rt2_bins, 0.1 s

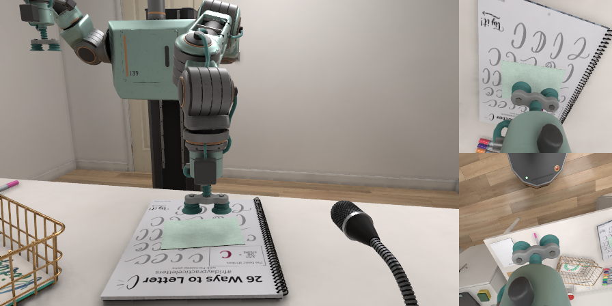R 454 -135 313, 0 0 -100, 0 100 0, 40. L 724 332 47, 0 0 -100, -19 98 0, 40. Camera 1171 437 264, -96 -15 -26, -15 99 1

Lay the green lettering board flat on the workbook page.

0 128 128 128 128 128 128 0 119 137 141 128 127 128 0
